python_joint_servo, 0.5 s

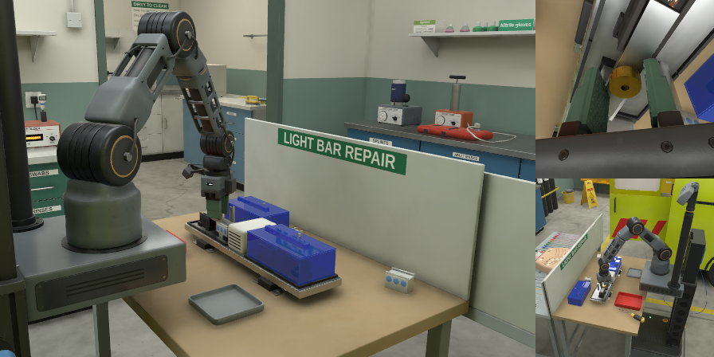R joints -30 39 108 0 33 -95, 437 223 95, 0 0 -100, 82 57 0, 34. Torso joints 581. Base. Camera -240 -952 513, 57 79 -23, 82 -58 2
arm.servo_j([-0.532, 0.680, 1.887, 0.006, 0.572, -1.654])
arm.gripper.move(0.034)
torso.move(0.581)
base.move(0.000, 0.000, 0.000)

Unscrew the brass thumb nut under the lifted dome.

arm.servo_j([-0.534, 0.682, 1.887, 0.000, 0.570, -0.513])
